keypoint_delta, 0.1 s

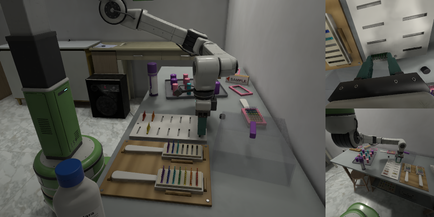R 128 427 688, 0 100 0, 15 0 99, 42. Base. Camera 1314, -1 45 89, 100 3 0

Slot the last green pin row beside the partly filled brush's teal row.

R500496500500501505499501496
